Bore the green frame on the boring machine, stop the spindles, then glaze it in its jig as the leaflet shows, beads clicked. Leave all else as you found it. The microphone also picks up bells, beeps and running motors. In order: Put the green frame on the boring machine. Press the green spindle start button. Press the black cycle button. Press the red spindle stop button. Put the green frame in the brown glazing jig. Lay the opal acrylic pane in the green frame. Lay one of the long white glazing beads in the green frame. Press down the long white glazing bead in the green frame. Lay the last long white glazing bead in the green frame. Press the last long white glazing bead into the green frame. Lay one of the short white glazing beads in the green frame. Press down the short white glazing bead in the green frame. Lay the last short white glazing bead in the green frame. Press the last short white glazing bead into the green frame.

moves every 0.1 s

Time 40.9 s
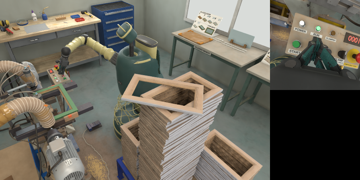C538 R312756646465591477444500583000e349726777

R498513497
R498511498
R498508498
hold
hold
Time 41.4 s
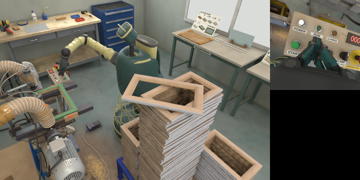C538 R312759646465591477444500583000e349726777

hold
hold
hold
hold
hold
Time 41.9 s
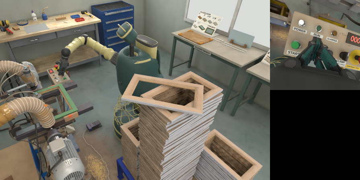C538 R312759646465591477444499583000e349726777

hold
R501495499
R504482498499498501536
R513473492500492502500
R521471485501486503500
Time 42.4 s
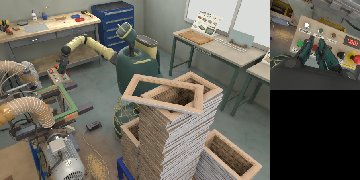C538 R315751643466590474437498578029e349724776

R524473480502483503500e495486489
R525477480502482503500
R524480479502482503500
R524478477502482503500
R523480474502482503500
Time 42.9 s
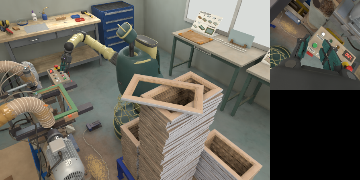C538 R327740633469590468417491555042e346715769

R520481471502482503500
R518482467502482503500
R517483463502482503500
R515484459502482503500e490477466
R512484456502482503500e489478462
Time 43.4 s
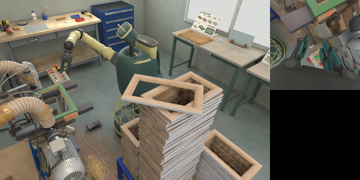C538 R338729612477590462403483520042e342701754

R510486452502483502500e490477458
R509487449501483503500e491478455
R509488448501482503500e492481453
R508488449501483503500e493484453
R507488448501483503500
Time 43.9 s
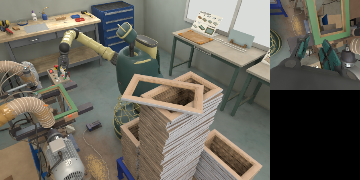C538 R342723587484590460403479490042e337689729

R507488447501483503500
R507488448501483504500
R507488449501483504500
R507488449501484503500
R506489452501485503500
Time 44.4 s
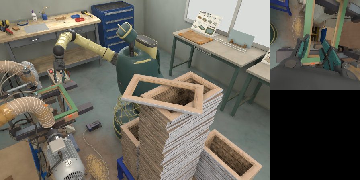C538 R346716556493591460414474456042e336683700

R505490460501487503500
R504493472501490502500
R502496486
hold
hold
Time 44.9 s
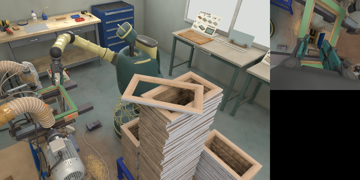C538 R348713545496592460420473446042e337682686

hold
hold
hold
R500500500
hold
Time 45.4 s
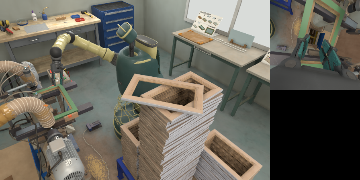C538 R348713545496592460420473446042e337682687

hold
hold
hold
hold
hold
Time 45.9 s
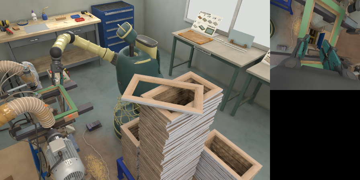C538 R348713545496592460420473446042e336682687

hold
hold
hold
hold
hold
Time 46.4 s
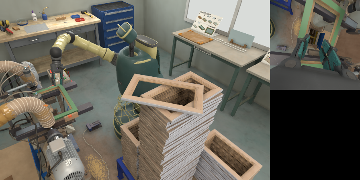C538 R348713545496592460420473446042e337682687

hold
hold
hold
hold
hold
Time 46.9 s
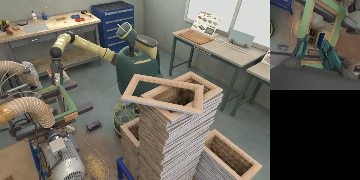C538 R348713545496592460420473446042e337682687

hold
hold
hold
hold
hold
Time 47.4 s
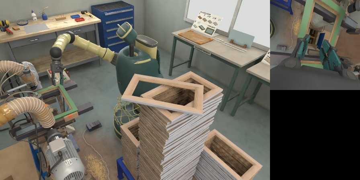C538 R348713545496592460420473446042e337682687

R493505492503500500500
R485511484506500499500
R478518475509501499500
R472521471511501499500
R470522468512501499500
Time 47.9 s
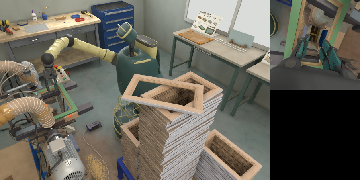C538 R336721534498597474419483443042e338684671

R469523467512502499500
R470523468512502499500
R470522469511501500500
R474521472510501500500
R478520477509501500500
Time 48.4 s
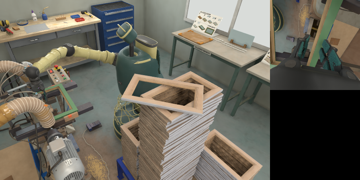C538 R321733518501600495418498443042e345692640

R485519484506501501500
R492518491
R496517497501500501500
R498515499
R500509499
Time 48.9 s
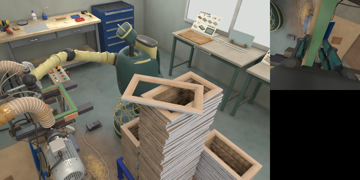C538 R317743514501600500418500443042e347698630

hold
hold
R500501500500500501460
R500501500500500501460
R500502500500500500462
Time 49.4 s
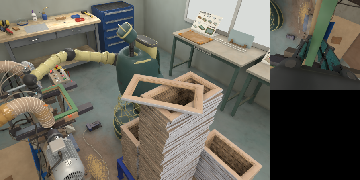C538 R317742514500600500418500443029e347698630

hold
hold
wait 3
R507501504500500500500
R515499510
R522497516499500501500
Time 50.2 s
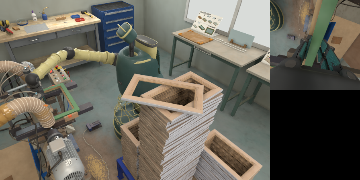C538 R321742517499600499417499444030e346697634

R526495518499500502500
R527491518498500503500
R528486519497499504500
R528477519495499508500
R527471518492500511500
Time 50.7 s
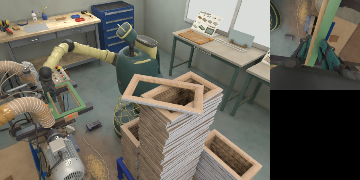C538 R336735527488599492418486444031e343686650

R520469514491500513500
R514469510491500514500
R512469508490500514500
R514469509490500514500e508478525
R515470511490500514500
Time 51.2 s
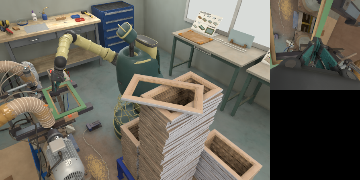C538 R344718533462589474426454450000e347671666

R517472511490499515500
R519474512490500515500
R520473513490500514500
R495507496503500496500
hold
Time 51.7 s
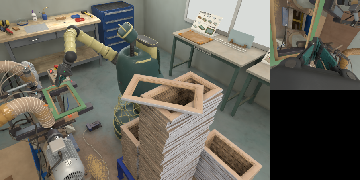C538 R349711536452581467433442454000e352663674

hold
hold
hold
R495507495503500496540
R489514492506500492540
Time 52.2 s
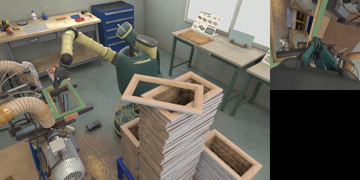C538 R347714534456585470430447452006e350666671

R487516491508500488540
R485518489509500486525
R483522488510500485500
R483522487511500485500
R484520488511500485500
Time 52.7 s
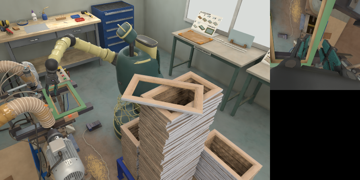C538 R338725528482598488420478445042e346677658

R485520488510500485500
R487521490508500488500
R490522493506501491500
R495521495504500495500
R497520498502500498500
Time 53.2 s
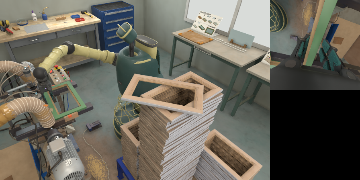C538 R332735524499600499417499444042e345689644

R499519500
R500517500
R500510500
R500503500
hold
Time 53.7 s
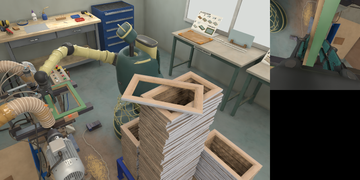C538 R332742524500600500417500444042e343691644

R500500500500500500460
R500500500500500500460
R501500500500500500463
R501500500
hold
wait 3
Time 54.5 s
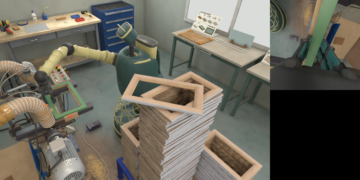C538 R332742524500600500417500444030e343692644

R506495504499500502500
R513490509497500504500
R516480511495500507500
R516473511493499510500
R514469509492499512500
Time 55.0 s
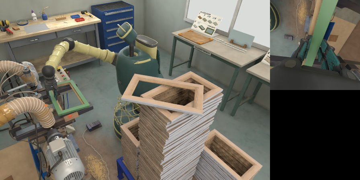C538 R338735528488599492418486445030e343684653

R513465509491500513500
R513464509490500514500
R514465509490500514500
R515468510491500514500e509478523
R517470511491499513500e509480523
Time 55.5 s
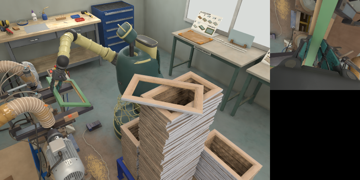C538 R346716533458587472428450452030e349669667

R519471512491499513500
R521471514491500513500
R522469514491500513500
R521467515492500512500
R520468520495501508500
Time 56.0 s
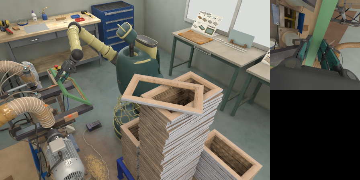C538 R357700541438567458444425463030e357656680

R519475526499503504500
R519495533500505500500
R521514539501506499500
R522523543501507499500
R523524544502507498500e502498520
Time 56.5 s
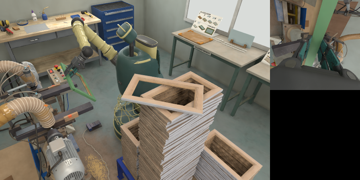C538 R367702559433564463443424470030e362650692

R523524543502507498500e501499517
R522525542502507498500
R522525542502507498500
R522524541503506498500
R519521538502506498500
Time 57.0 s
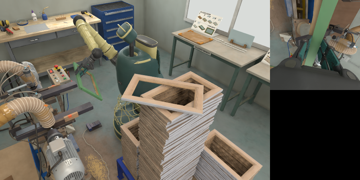C538 R380717584430566473438425477030e364649701

R516518532502506498500
R513514525502504498500
R510509517502503498500
R506505509
hold
